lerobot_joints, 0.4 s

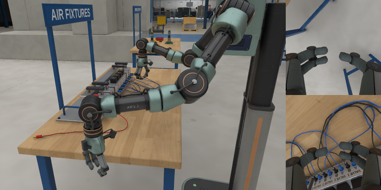R joints 28 4 82 3 -109 -69, 552 -263 131, 0 0 -100, 38 93 0, 23, tips 0 -21 129, 12 19 131, -12 19 131. L joints 24 40 54 36 -85 -58, 479 580 61, 0 0 -100, -81 59 0, 22, tips 0 20 130, 12 -19 130, -12 -19 131. Torso joints 821. Base. Camera 159 1134 584, 25 -90 -37, -96 -27 -1
{"right_j1.pos": 27.6, "right_j2.pos": 3.8, "right_j3.pos": 81.7, "right_j4.pos": 3.5, "right_j5.pos": -109.2, "right_j6.pos": -68.5, "right_grip.pos": 18, "right_thumb_x.pos": 0.0, "right_thumb_y.pos": -20.5, "right_thumb_z.pos": 129.5, "right_index_x.pos": 11.5, "right_index_y.pos": 19.5, "right_index_z.pos": 130.5, "right_middle_x.pos": -11.5, "right_middle_y.pos": 19.2, "right_middle_z.pos": 130.7, "left_j1.pos": 24.0, "left_j2.pos": 40.0, "left_j3.pos": 54.0, "left_j4.pos": 36.0, "left_j5.pos": -85.3, "left_j6.pos": -58.2, "left_grip.pos": 18, "left_thumb_x.pos": 0.0, "left_thumb_y.pos": 20.5, "left_thumb_z.pos": 129.6, "left_index_x.pos": 11.5, "left_index_y.pos": -19.1, "left_index_z.pos": 130.3, "left_middle_x.pos": -11.5, "left_middle_y.pos": -19.1, "left_middle_z.pos": 130.6, "t1.pos": 820.9, "forward.pos": 0.0, "left.pos": 0.0, "turn_left.pos": 0.0}

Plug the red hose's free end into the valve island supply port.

{"right_j1.pos": 27.6, "right_j2.pos": 4.0, "right_j3.pos": 81.7, "right_j4.pos": 3.7, "right_j5.pos": -109.2, "right_j6.pos": -68.5, "right_grip.pos": 18, "right_thumb_x.pos": 0.0, "right_thumb_y.pos": -20.4, "right_thumb_z.pos": 129.5, "right_index_x.pos": 11.5, "right_index_y.pos": 19.6, "right_index_z.pos": 130.5, "right_middle_x.pos": -11.5, "right_middle_y.pos": 20.1, "right_middle_z.pos": 130.6, "left_j1.pos": 23.8, "left_j2.pos": 40.0, "left_j3.pos": 54.5, "left_j4.pos": 36.1, "left_j5.pos": -85.4, "left_j6.pos": -58.0, "left_grip.pos": 18, "left_thumb_x.pos": 0.0, "left_thumb_y.pos": 21.2, "left_thumb_z.pos": 129.7, "left_index_x.pos": 11.5, "left_index_y.pos": -19.2, "left_index_z.pos": 130.2, "left_middle_x.pos": -11.5, "left_middle_y.pos": -19.0, "left_middle_z.pos": 130.7, "t1.pos": 820.9, "forward.pos": 97.3, "left.pos": -1.6, "turn_left.pos": -7.7}
